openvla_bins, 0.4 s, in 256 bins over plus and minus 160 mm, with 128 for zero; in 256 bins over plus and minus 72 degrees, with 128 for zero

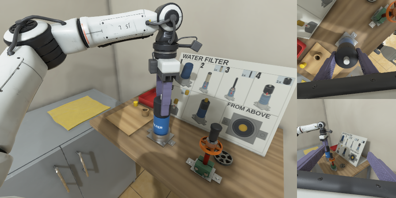R 392 45 -50, -22 -35 91, 96 8 27, 128. L 46 24 469, 0 87 49, 17 48 -86, 59. Base. Head 35 30. Camera 395, 0 -87 -49

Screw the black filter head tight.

128 128 128 128 128 128 255 128 128 129 128 200 169 107 128 128 128 128 128
